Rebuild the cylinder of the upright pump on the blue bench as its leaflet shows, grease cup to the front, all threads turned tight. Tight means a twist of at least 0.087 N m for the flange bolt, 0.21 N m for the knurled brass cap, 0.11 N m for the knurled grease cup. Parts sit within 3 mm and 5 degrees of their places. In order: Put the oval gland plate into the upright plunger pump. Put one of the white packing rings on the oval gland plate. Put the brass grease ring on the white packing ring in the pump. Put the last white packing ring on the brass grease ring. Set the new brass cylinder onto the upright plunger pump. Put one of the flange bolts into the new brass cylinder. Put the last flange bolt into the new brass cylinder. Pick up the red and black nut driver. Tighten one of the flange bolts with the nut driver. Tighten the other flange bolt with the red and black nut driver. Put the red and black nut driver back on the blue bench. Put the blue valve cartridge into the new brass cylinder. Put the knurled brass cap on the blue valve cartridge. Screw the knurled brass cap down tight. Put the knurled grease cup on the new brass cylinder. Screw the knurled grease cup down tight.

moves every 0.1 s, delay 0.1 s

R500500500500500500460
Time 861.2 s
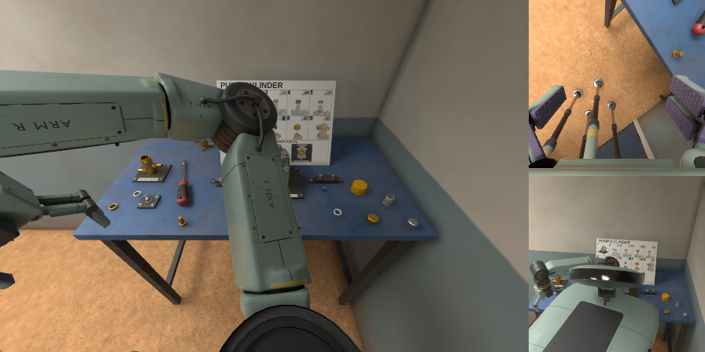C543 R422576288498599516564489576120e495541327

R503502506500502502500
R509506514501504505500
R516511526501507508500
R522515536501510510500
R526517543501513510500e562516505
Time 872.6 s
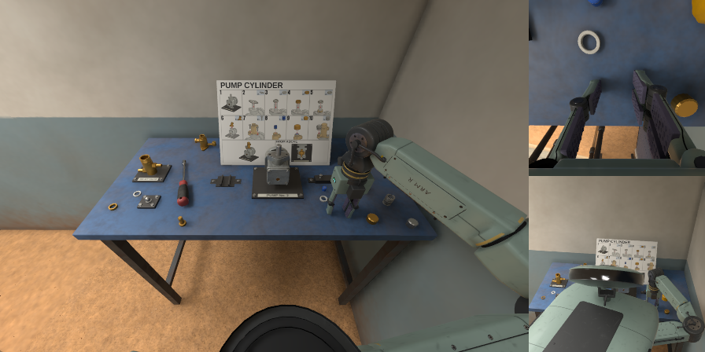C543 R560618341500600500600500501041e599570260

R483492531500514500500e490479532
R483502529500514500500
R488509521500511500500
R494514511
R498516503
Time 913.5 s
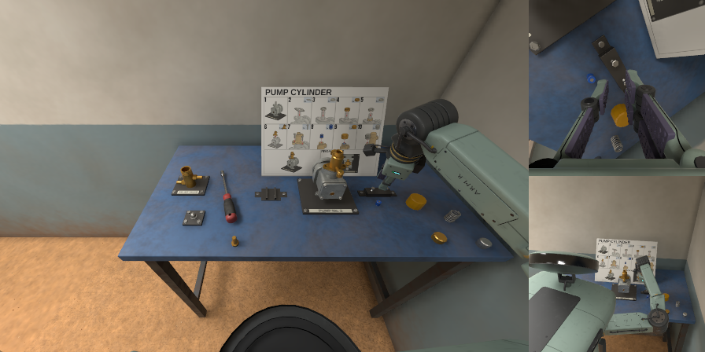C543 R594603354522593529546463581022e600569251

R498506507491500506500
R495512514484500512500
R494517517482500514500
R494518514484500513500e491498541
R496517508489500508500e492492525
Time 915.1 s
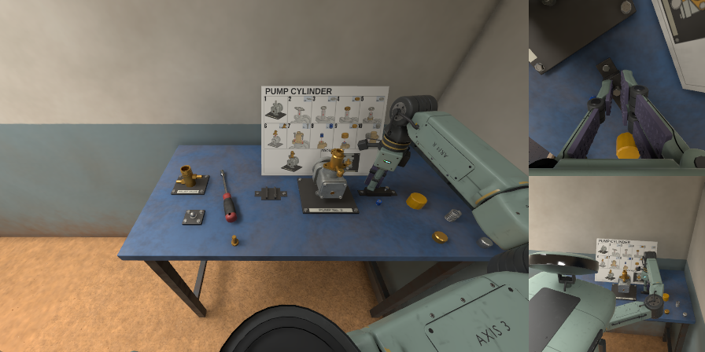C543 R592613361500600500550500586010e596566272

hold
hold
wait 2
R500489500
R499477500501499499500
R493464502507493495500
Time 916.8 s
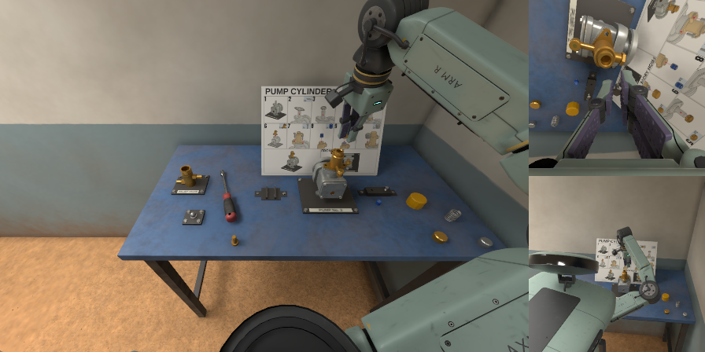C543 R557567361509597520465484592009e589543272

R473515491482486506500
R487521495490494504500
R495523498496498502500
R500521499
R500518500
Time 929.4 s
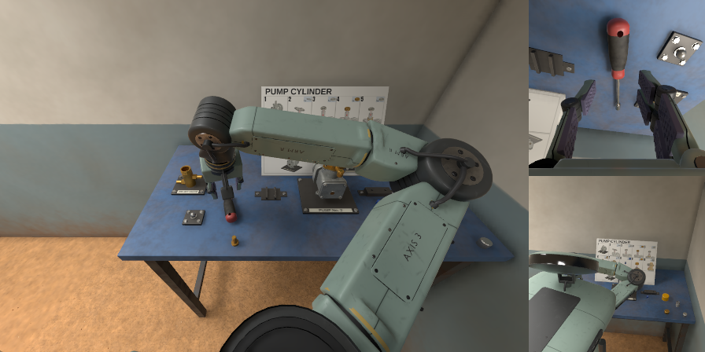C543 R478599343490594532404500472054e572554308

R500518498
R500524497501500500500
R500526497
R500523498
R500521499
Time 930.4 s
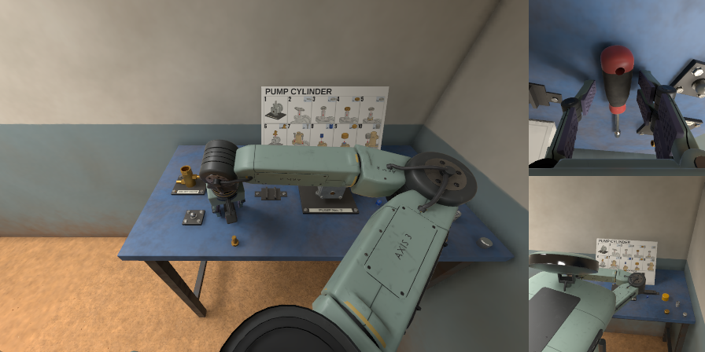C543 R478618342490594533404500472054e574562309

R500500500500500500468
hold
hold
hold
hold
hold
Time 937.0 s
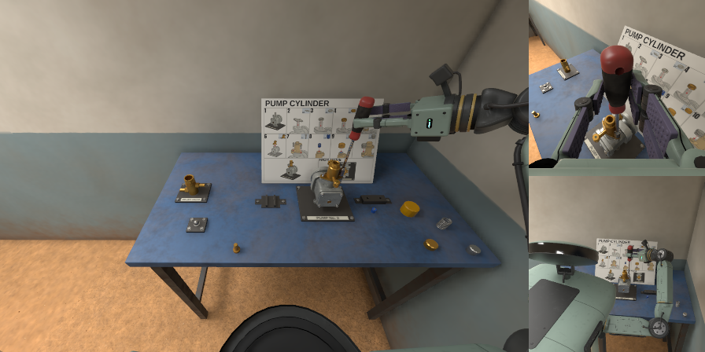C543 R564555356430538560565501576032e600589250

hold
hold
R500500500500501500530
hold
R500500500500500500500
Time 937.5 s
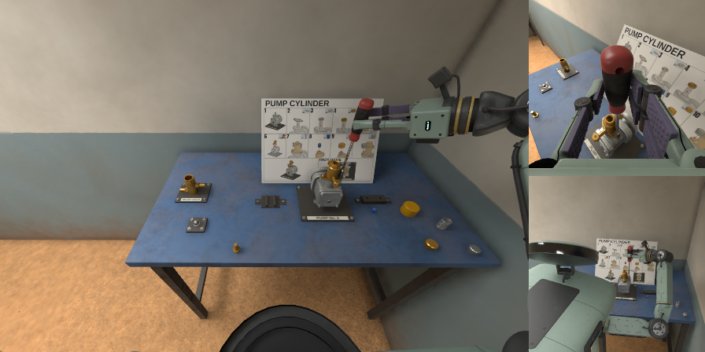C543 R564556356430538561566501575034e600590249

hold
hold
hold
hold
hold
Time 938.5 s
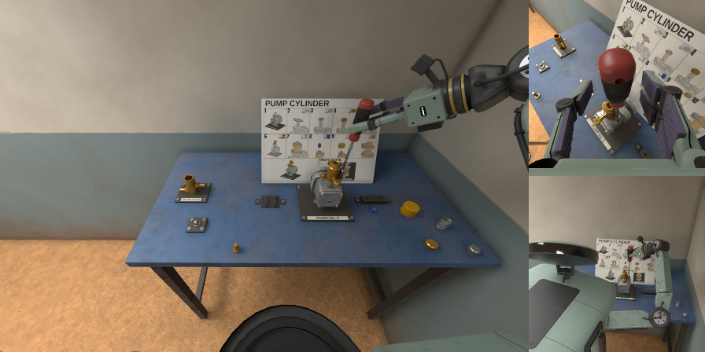C543 R563557357442564550566501575062e601575252

R498503502478500475500
R497502502478500474500
R498502502478500474500
R499502501480500476485
R499501501481500477500
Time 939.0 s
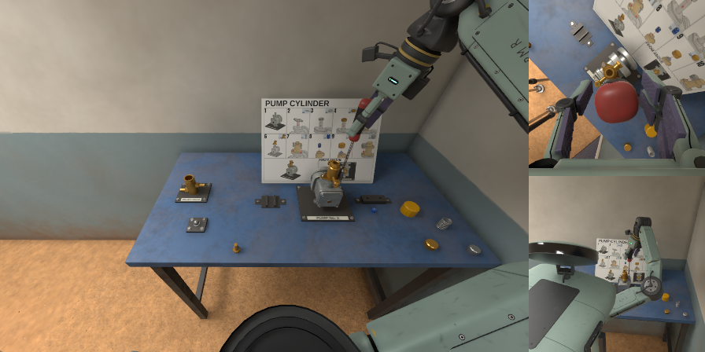C543 R562558358480597516566500576062e591543267

R499501501486500483500
R499500501494500492500
hold
hold
R499500500500500500500
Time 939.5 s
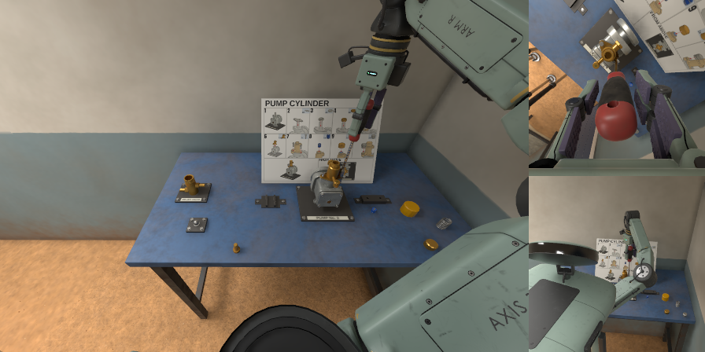C543 R562559358500600500566500575047e581533277

hold
hold
hold
R500500500500478500500
R500500500500456500500
R500501501500448500500
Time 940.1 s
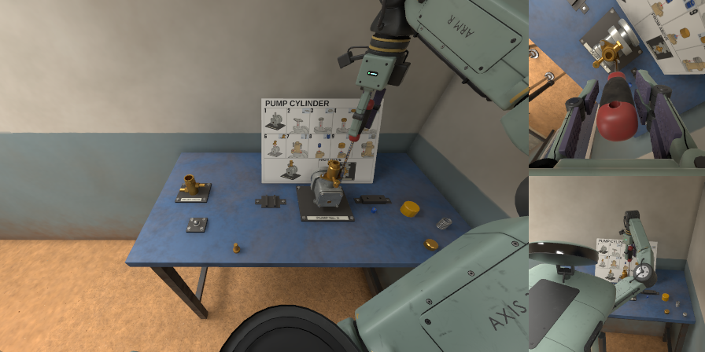C543 R562558358500600501556500583047e582534277

R500501500500448500500
R500500500500448500500e502507504
R500500500500448499500e500501501
R500500500500448499500e499499501
R500500500500448500500e500500501
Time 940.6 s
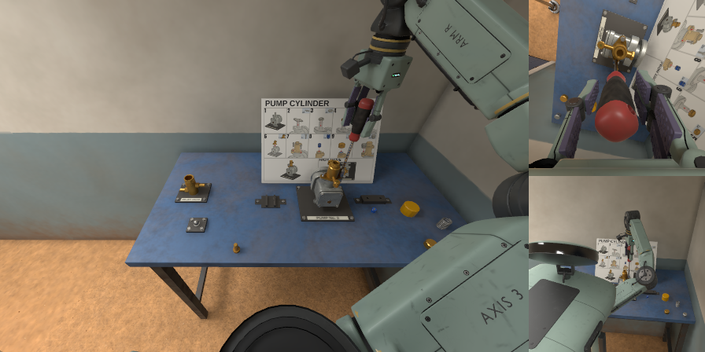C543 R562559358500600501461499592047e584539281

R500500500500447500500e500499500
R500500500500447500500e499499500
R500500500500448500500e499499500
R500500500500452500475e499499501
R500500500500471500500
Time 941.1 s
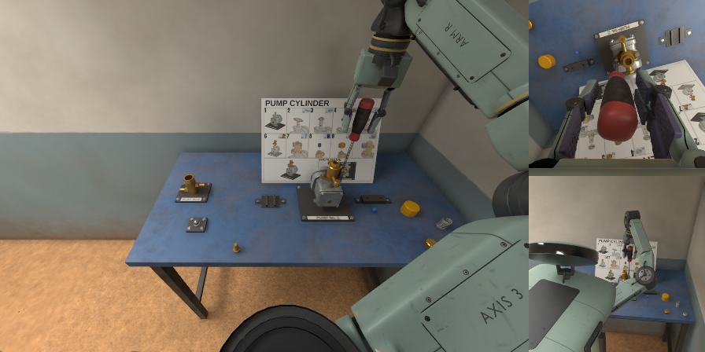C543 R562558358499600500401499517047e584539281

R500500500500489500500
hold
hold
hold
hold
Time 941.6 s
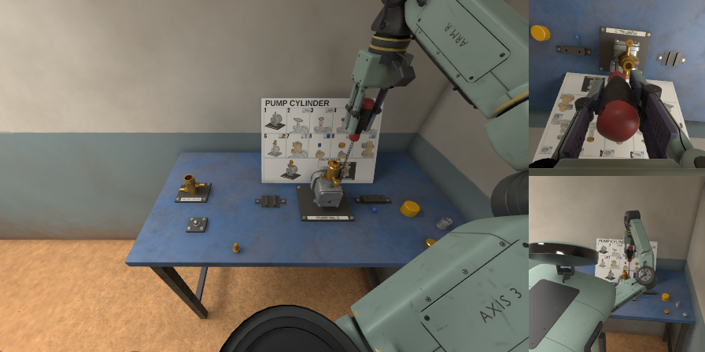C543 R562558358499600500400499490031e584539281

hold
R500500500500504500500
R500500500500525500500
R500500500500547500500
R500500500500556500500e494482490
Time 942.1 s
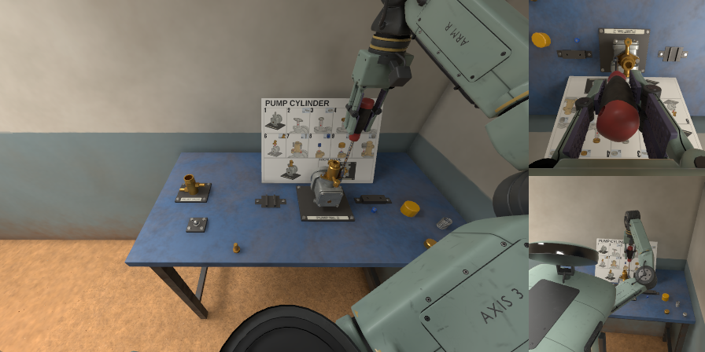C543 R562558358499600500400499507031e583538280

R499500500500559500500
R500500500500560500500e495486492
R500500500500559500500e497494497
R500500500500560501500e500500500
R500500500500558501500e499499499
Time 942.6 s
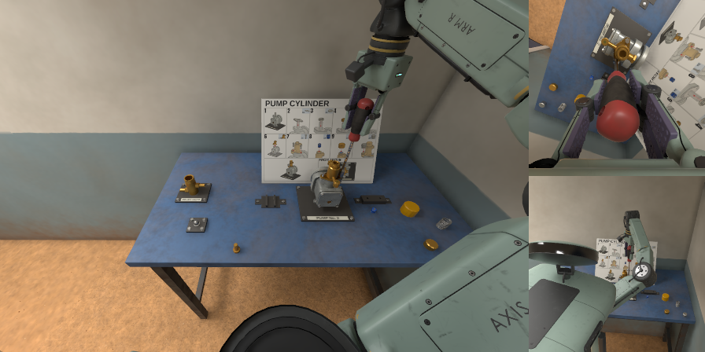C543 R562559358500600501451500587031e581531276

R500500500500558500500e500500501
R500500500500558500500e500500500
R500500500500558500500e500500500
R500500500500560501500e501501501
R500500500500559500500e499499500
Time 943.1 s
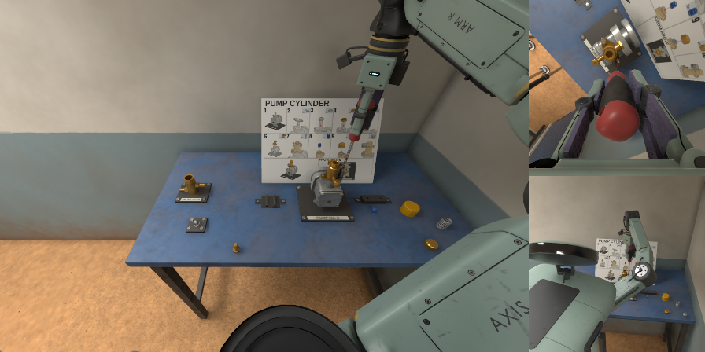C543 R562559358501600500565499576031e580531276

R499500500500559500500e500501501
R499500500500559500500e499499500
R500500500500559500500e500500500
R500500500501558501500e501501500
R500500500500559500500e500500500
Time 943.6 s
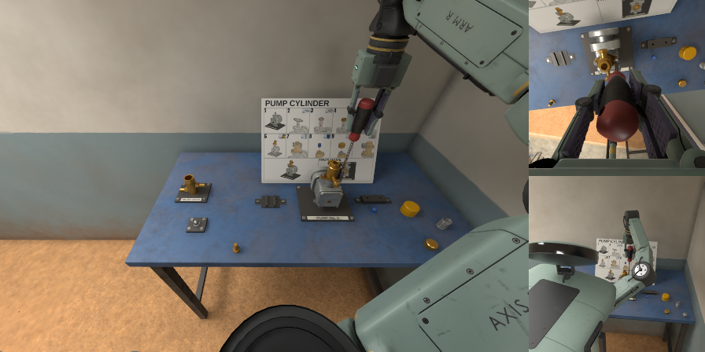C543 R562559358501600500597499476031e580530276

R500500501500559500500e500501501
R500500500500560500500e500499499
R500500500501560500500e501501500
R500500500501558500500e502504501
R500500501500558500500e500501500
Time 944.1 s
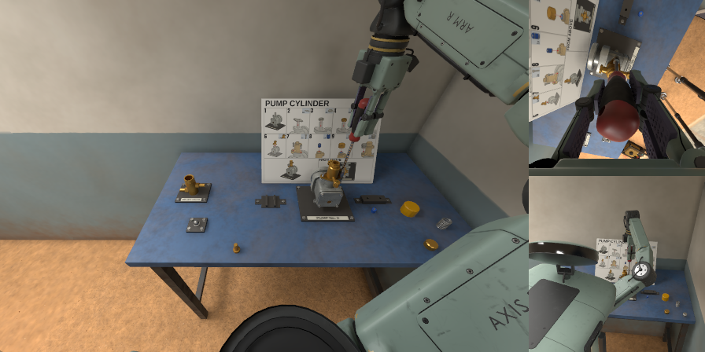C543 R562559358500600499520499402031e580531276

R500500501500560500500e500499499
R500500500500559500500e499497497
R500500500501554500500
R500500500500534500500
R500500500500512500500
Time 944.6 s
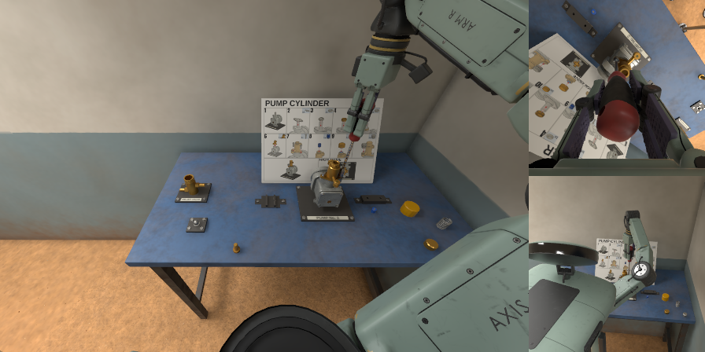C543 R561558358499600500422499437031e579529275

hold
hold
R500500500500500500515
hold
hold
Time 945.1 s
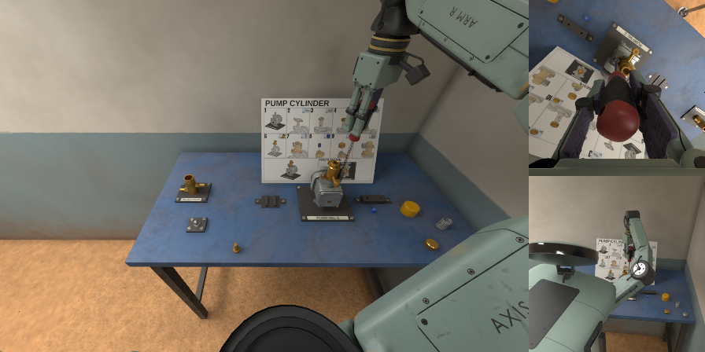C543 R562559358499600500416499446031e579528275

hold
hold
hold
R500500500500487500500
R500500500500463500500
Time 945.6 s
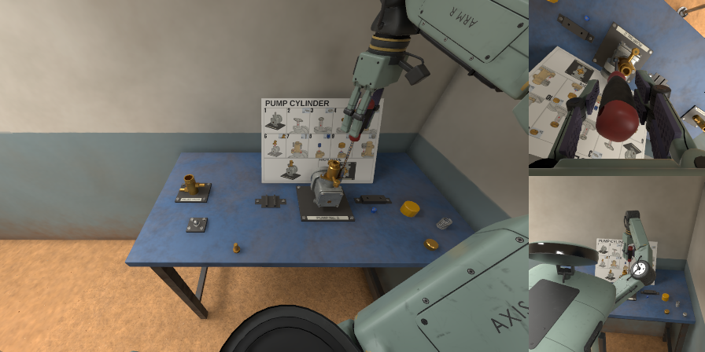C543 R562558358499600500416499446046e579528275

R500500500500447500500e509518510
R500500500500441500500
R500501500500442500500
R500501500500443499500
R500500500500442500500e503510506
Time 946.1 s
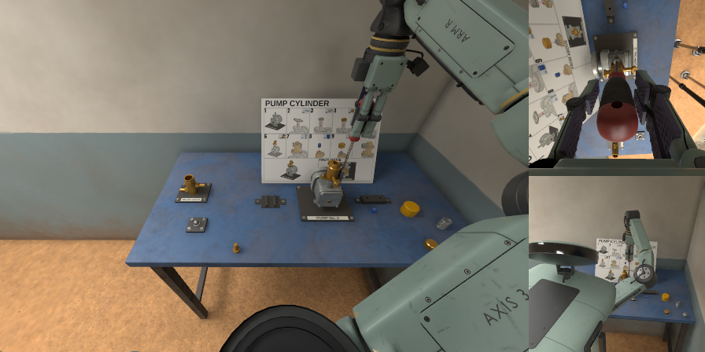C543 R562559358500600499503499400046e583536279

R500500500500441500500e501504503
R500500500500440500500e500501501
R500500500500442500500e500500500
R500500500500441500500e500500500
R500500500500442500500e500500501
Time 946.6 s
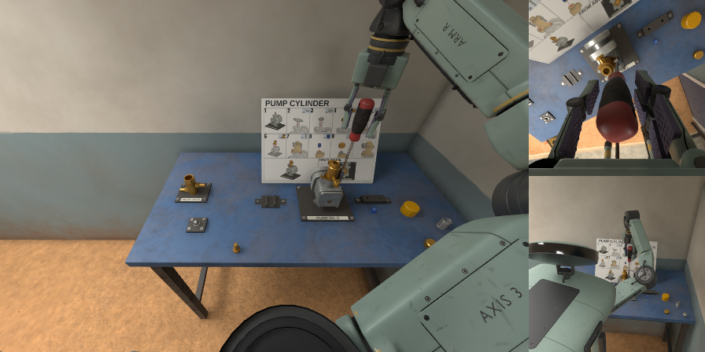C543 R562559358500600500591500459046e583538281

R500500500500442500500e501501500
R500500500500442500500e501501499
R500500500500441500500e500500499
R500500500500442500500e500500500
R500500500500441500500e500500501
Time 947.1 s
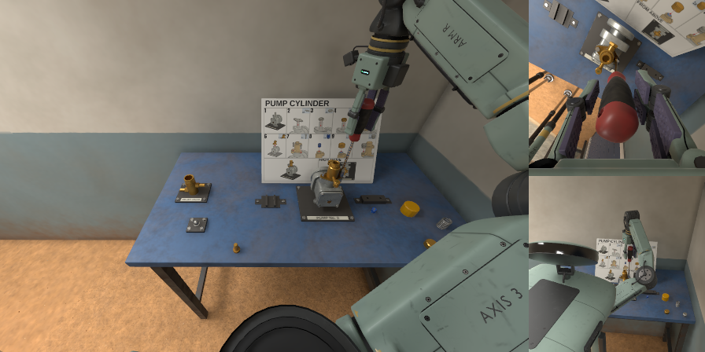C543 R562559358501600500578499562046e584539281

R500500500500442500500e500500501
R500500500500441500500e500500500
R500500500500441500500e500500500
R500500500500442500500e500500500
R500500500500442500500e500500500
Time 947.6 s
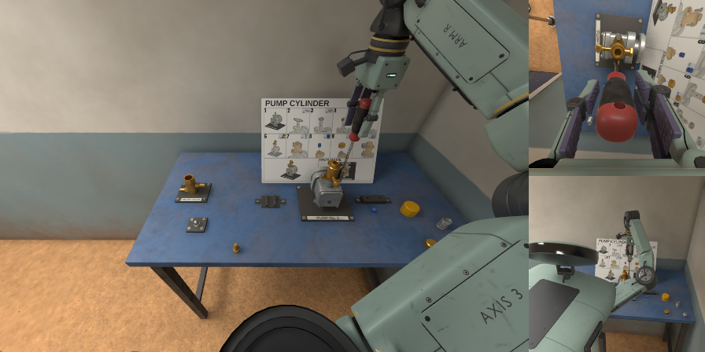C543 R562559358500600501480500598046e584539281

R500500500500441500500e500500500
R500500500500441500500e500499500
R500500500500441500500e500500500
R500500500500441500500e499499500
R500500500500454500476
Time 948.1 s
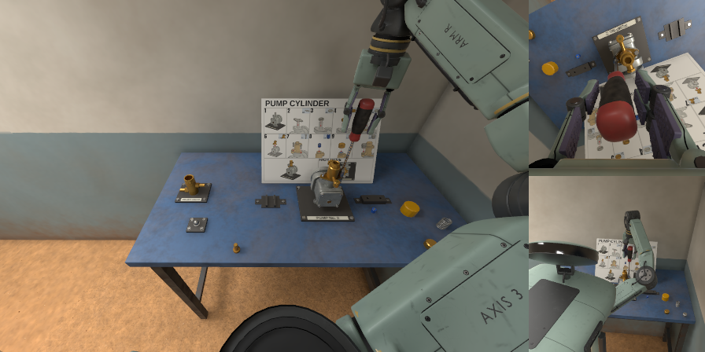C543 R562559358499600500403499525046e584539281

R500499500500478500500e499499501
hold
hold
hold
R500501500
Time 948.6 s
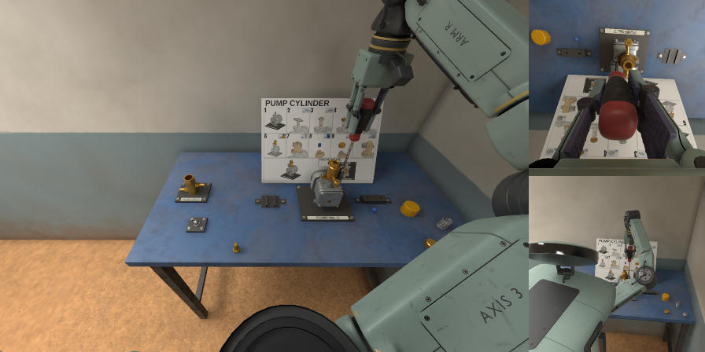C543 R562558358499600500400499495028e583539281

hold
R500501500500500500492
R500501500500513500500
R500501500500537500500
R500501500500553500500
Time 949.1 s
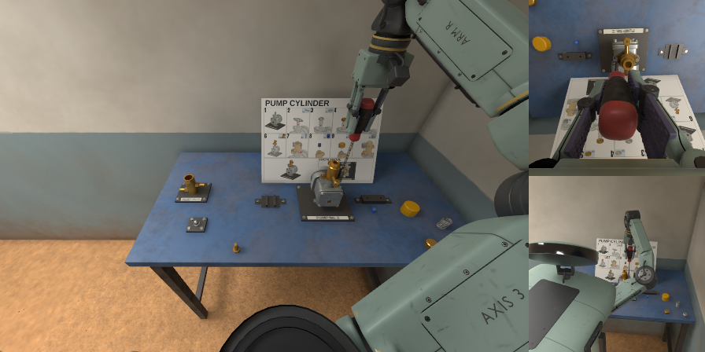C543 R562558358499600500401499511027e583538280

R500501500499558500500
R500501500499558500500e492481490
R500501500500560500500e496489495
R500501500500560500500e498495498
R500501500500559500500e500500501
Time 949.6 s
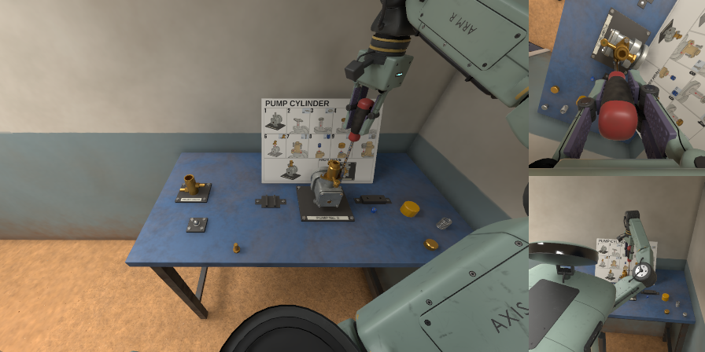C543 R562558358500600501464499593027e581531276

R500501500500559500500e501502501
R500501500500560500500e499499501
R500501500500560501500e500500501
R500501500500559501500e500499500
R500501500500559501500e500501502
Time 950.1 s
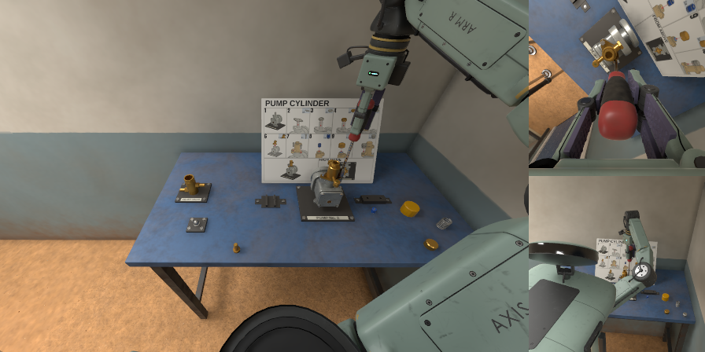C543 R562558358501600501568499573027e581531276

R500501500499559500500e500501502
R500501501499559500500e499499502
R500501500500559501500e500501501
R500501500500559501500e499500500
R499501500500560500500e500501501
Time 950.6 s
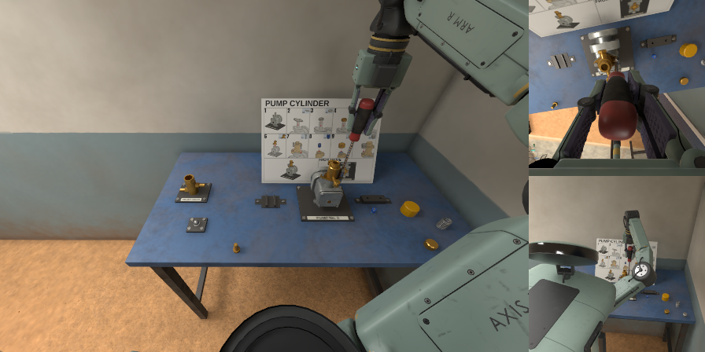C543 R562558358501600500596499471027e580530276

R499501500500559500500e500500500
R500501500500560501500e501501500
R500501501500558501500e501502501
R500501501500559500500e500500500
R499501500500559500500e501502500
